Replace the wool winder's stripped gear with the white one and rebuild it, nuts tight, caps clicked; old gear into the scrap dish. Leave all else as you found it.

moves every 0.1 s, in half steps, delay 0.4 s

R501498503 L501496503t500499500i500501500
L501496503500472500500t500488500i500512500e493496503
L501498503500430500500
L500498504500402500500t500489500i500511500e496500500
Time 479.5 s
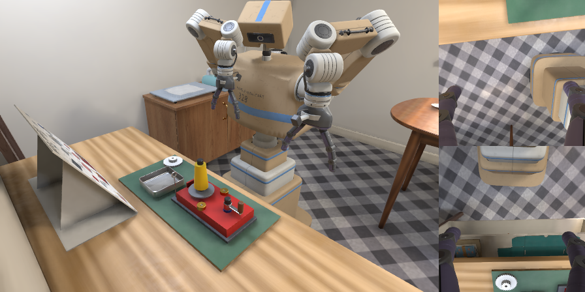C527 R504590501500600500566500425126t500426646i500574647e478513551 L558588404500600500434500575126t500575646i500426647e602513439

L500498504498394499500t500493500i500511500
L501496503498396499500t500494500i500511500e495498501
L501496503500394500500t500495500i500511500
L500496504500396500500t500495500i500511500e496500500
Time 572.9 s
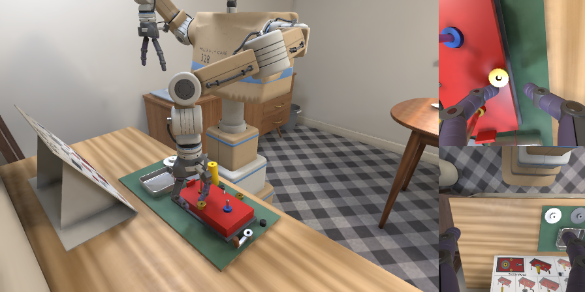C527 R435545506501600500568500427126t500426646i500574647e416466558 L483613390500600500420500440027t500523646i500479646e531521404

L527500479t500495499
L537498492t500494499
L518498501t500493499
L476498504t500492498
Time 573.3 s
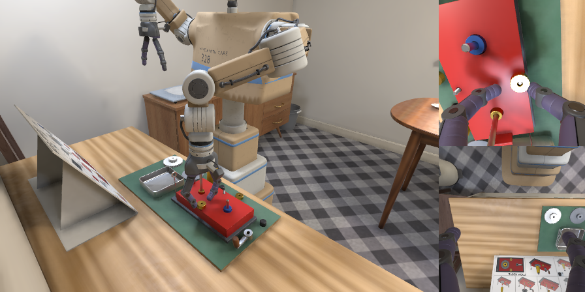C527 R435545506500600500568500427126t500426646i500574647e416466558 L487613387500600500420500440032t500527647i500478646e535520403

L456496506t500494498
L470496507
L492498505t500496499
Lt500501501
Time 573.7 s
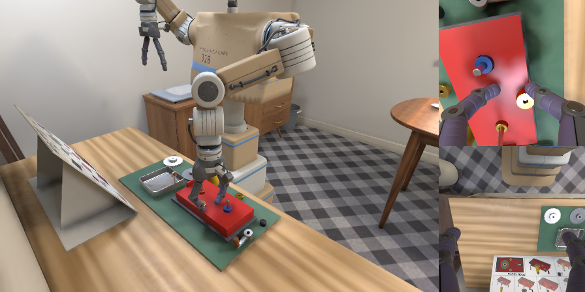C527 R436545506500600500569500427126t500426646i500574647e416466558 L490613385500600500420500440030t500524646i500478646e536520403

Lt500503501
Lt500504501
L499496497
L493496477t500501500
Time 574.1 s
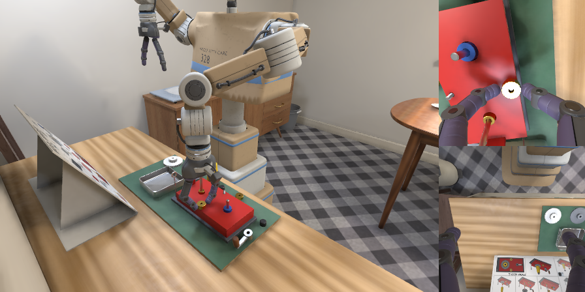C527 R435545506500600500568500427126t500426646i500574647e416466558 L486613386500600500420500440025t500520645i500478646e532521404

L487496459
L493496481
L498494515i500506499
L495494532i500508498
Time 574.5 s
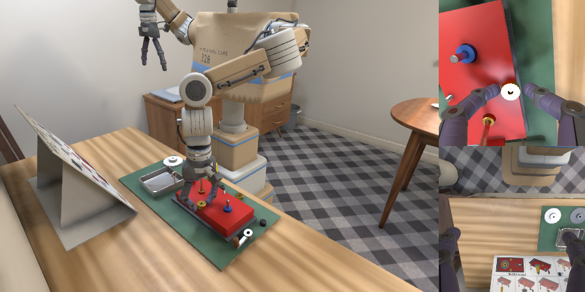C527 R435545506500600500568500427126t500426646i500574647e416466558 L485613383500600501420500440032t500523646i500475647e530521405

L482496534
L469496523i500509498
L469496509i500510498
L503496502i500511498
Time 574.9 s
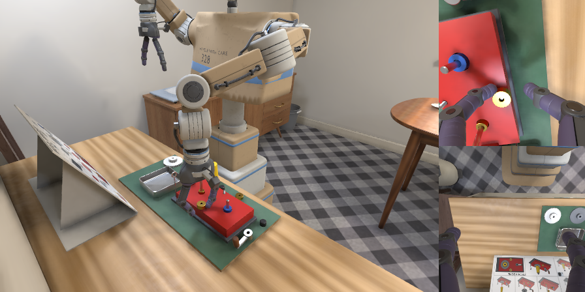C527 R436545506500600500568500427126t500426646i500574647e416466558 L485613383500600500420500440034t500523646i500473647e529521405

L542496500i500511497
L543496498i500508498
L520496498
hold
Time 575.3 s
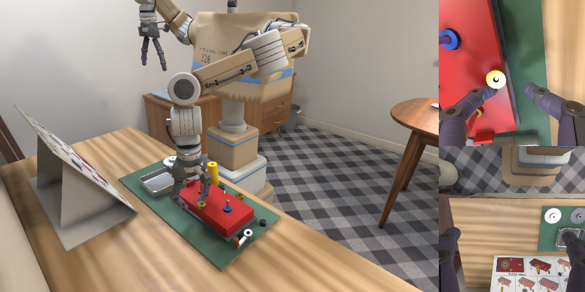C527 R435545506500600500568500427126t500426646i500574647e416466558 L480613387500600501420501440030t500523646i500477647e526522406

Li500503499
Lt500496500i500501500
Li500499501
Lt500496500i500498501
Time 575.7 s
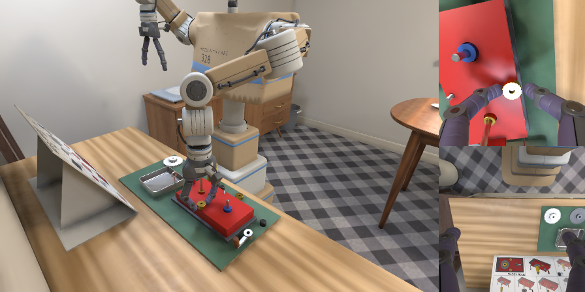C527 R435545506500600500568500427126t500426646i500574647e416466558 L486613386500600500420500440025t500523646i500481646e532521404

Lt500496500
Lt500496500
Lt500497499i500507498
Lt500490496i500518494
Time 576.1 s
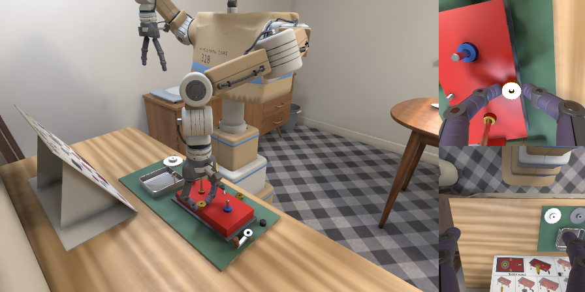C527 R435545506500600500568500427126t500426646i500574647e416466558 L486613386500600500420500440022t500518646i500479647e532521404

Lt500483492i500527488
Lt500482491i500527487
Lt500481491i500527487
Li500527488
Lt500481492
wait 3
L502496504
hold
hold
L502492504
L502488504498492499500
L502488504498460499500
L502490504500426500500e493500500
L502490504500412500500e493498503
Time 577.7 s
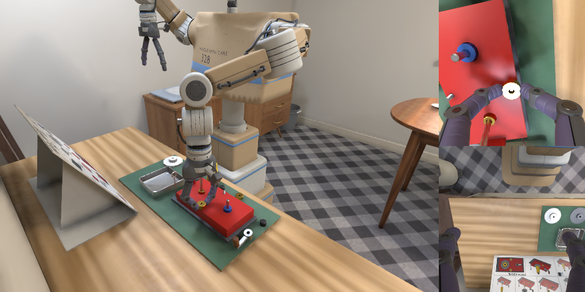C527 R435545506500600500568500427126t500426646i500574647e416466558 L486613386500600500420500440018t500517646i500483646e532521404

L501494503500408500500e491496504
L501498503500408500500
L501496503498412499500e490502501
L501490503500446500500
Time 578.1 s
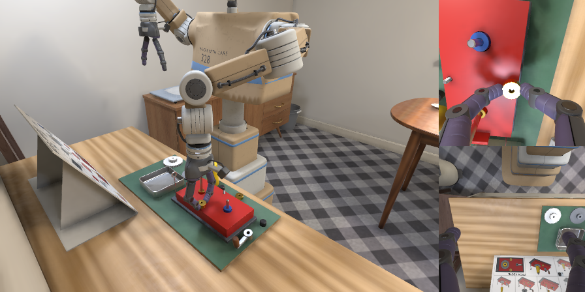C527 R435545506500600500569500427126t500426646i500574647e416466558 L486612386500600500455500411018t500517646i500483646e532521404

L501484503500482500500
L502488504
hold
L501496503
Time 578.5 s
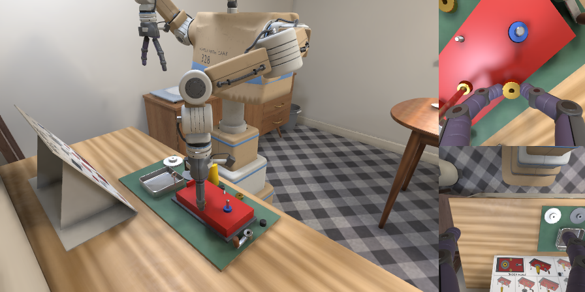C527 R435545506500600500568500427126t500426646i500574647e416466558 L486611386500600500511500401018t500517646i500483646e532520404

hold
Lt500483493i500524489
L502492504t500486495i500520492
L502484504t500488495i500517493
L501460503t500490496i500514495e496470502
L505438503t500491496i500512495e503448502
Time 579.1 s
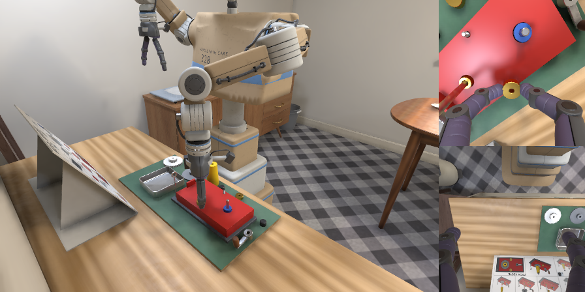C527 R435545506500600500568500427126t500426646i500574647e416466558 L486610386501600500512500401018t500517646i500483646e532520404

L524448510500498500500t500492497i500512496e523454497
L551474517500496500500i500511496e546472490
L575500522500492500500t500493498
L589520526502490501500i500510497
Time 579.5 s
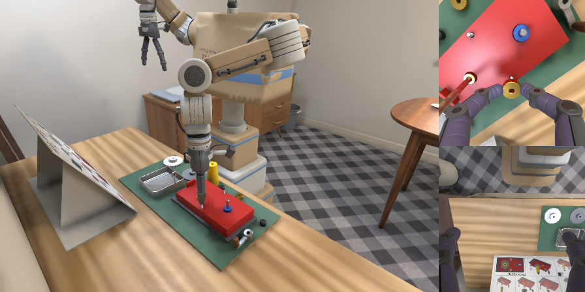C527 R435545506500600500568500427126t500426646i500574647e416466558 L486602386500600500512500401019t500518646i500482646e534513404

L596534528503492499500
L591540527501492498500i500509497
L587546527500492500500
L583554525500492500500
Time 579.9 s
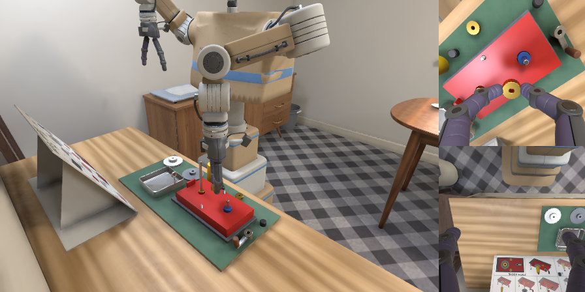C527 R435545506500600500569500427126t500426646i500574647e416466558 L501602390500600499518499402019t500518646i500482646e550511400

L566558519501494498500
L549560516501496498500
L524542510500498500500
L507524504
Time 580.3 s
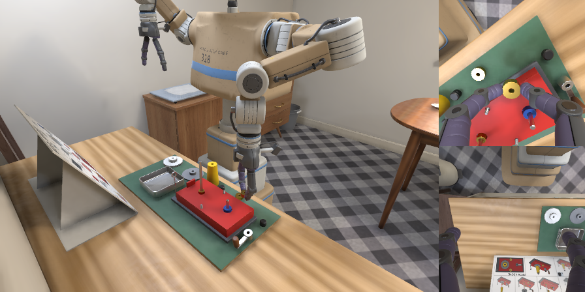C527 R435545506500600500568500427126t500426646i500574647e416466558 L520613395500600500523500403020t500518646i500482647e567517400

hold
L501498503
L501496503
hold
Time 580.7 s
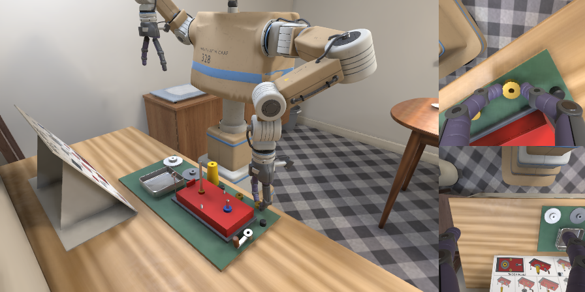C527 R435545506500600500568500427126t500426646i500574647e415466558 L527623396500600500525500403020t500518646i500482647e570522400

hold
hold
hold
L498496503
hold
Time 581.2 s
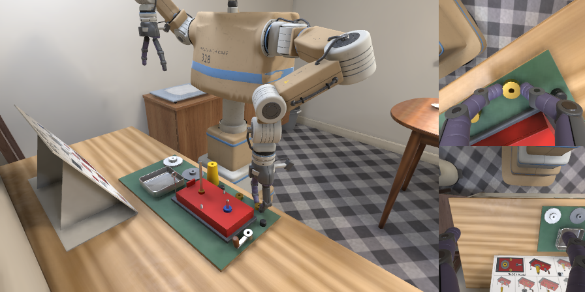C527 R435545506500600500568500427126t500426646i500574647e416466558 L527623396500600500525500403020t500518646i500482647e570522400

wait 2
Lt500497499i500505499
Lt500499500i500501500
Lt500502500i500498500
Lt500504500i500496500
hold
Lt500503500i500498500
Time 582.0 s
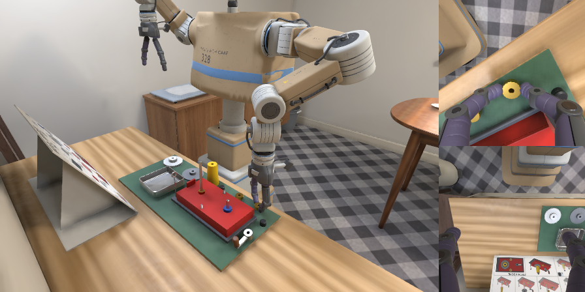C527 R435545506500600500568500427126t500426646i500574647e416466558 L526623396500600500525500403020t500518646i500481647e570522400

hold
hold
L499486502
L499466502
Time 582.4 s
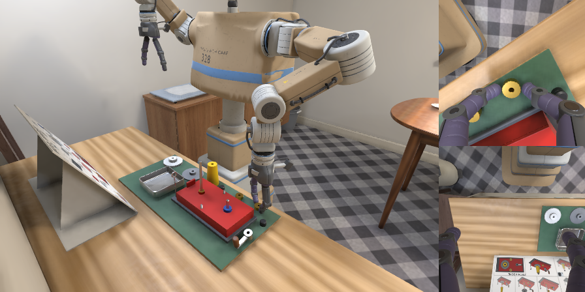C527 R435545506500600500568500427126t500426646i500574647e416466558 L526623396500600500525500403029t500523646i500477647e570522400

L501462503
hold
L501494503500500500500
hold
hold
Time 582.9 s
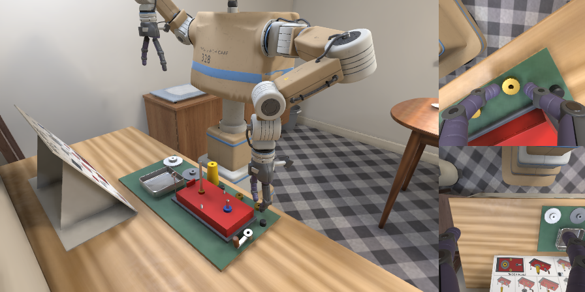C527 R435545506500600500568500427126t500426646i500574647e416466558 L526619396500600500525500403029t500523646i500477647e572520401

L485472502500514500500t500511500i500489500
L467450501500530500500t500523500i500477500
L447450498500546500500t500533500i500467500
L435460496500560500500t500534499i500465499
L426468495500566500500t500522499
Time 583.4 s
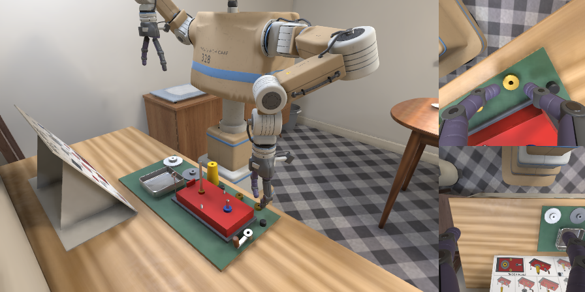C527 R435545506500600500568500427126t500426646i500574647e416466558 L526617396500600500524500403030t500523646i500477647e571519401

L428480496500566500500t500511499
L428486496500568500500e423484503
L429492497499566502500i500498500e422482509
L438502498499554502500e436494508
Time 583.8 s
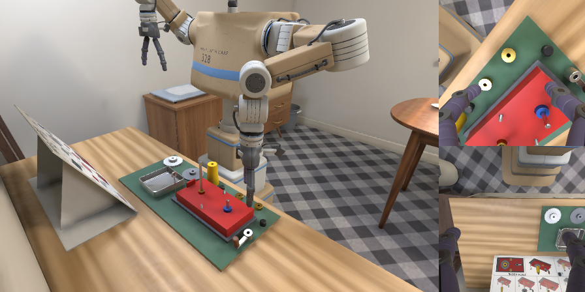C527 R435545506500600500568500427126t500426646i500574647e416466558 L514608395500600500486500401103t500561647i500441648e560515400

L453510500499542502500
L474508501499526502500
hold
hold
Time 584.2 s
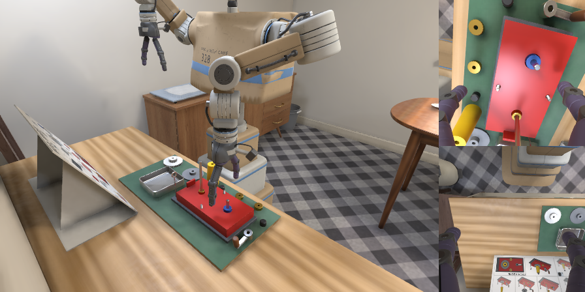C527 R435545506500600500568500427126t500426646i500574647e416466558 L498606394500600501441500419118t500567646i500433647e544512401

hold
hold
hold
L501510503
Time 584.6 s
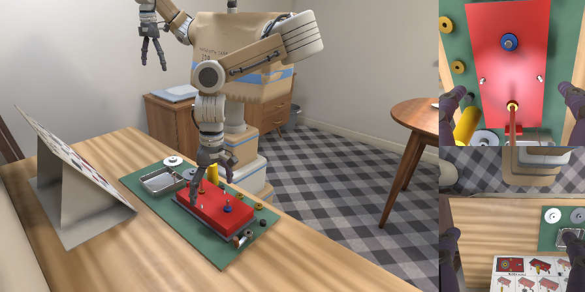C527 R435545506500600500568500427126t500426646i500574647e416466558 L493608394500600501429500430118t500568646i500433647e541513402

L502526504499500497500
L502538504
L501540503
L501534503
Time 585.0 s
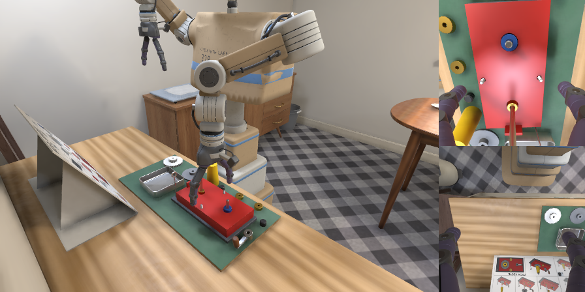C527 R435545506500600500568500427126t500426646i500574647e416466558 L493609394499600500429500429118t500568646i500433647e541513402

L501520503
L501508503
hold
hold
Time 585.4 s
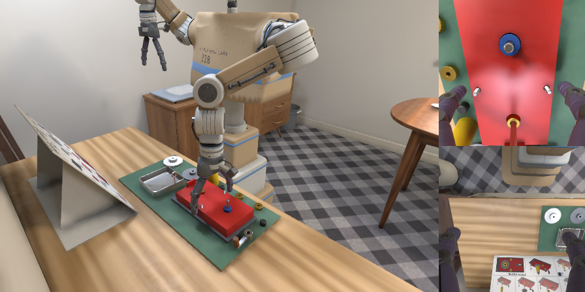C527 R435545506500600500568500427126t500426646i500574647e416466558 L493618394501600500429501429118t500567646i500433647e538519402

hold
Lt500494500i500505500
hold
Lt500495500i500505500
Lt500498500i500504500
Lt500499500i500504500
Lt500498500i500504500
